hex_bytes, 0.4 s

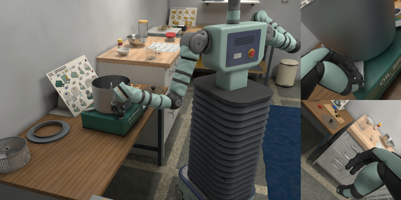R 627 425 1791, 0 100 0, -95 0 32, 33, tips 12 16 105, 21 62 105, 5 62 105. L -160 632 1154, 21 95 22, 80 -3 -61, 18, tips 18 -23 105, 20 -54 105, 4 -53 104. Base. Camera 1501, 0 43 90, 100 1 0

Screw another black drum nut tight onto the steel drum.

8008008008008008009658008008008008008008008008007FB8067FF7A77F897AF5F7E67FD7F3800800800800800800800800800
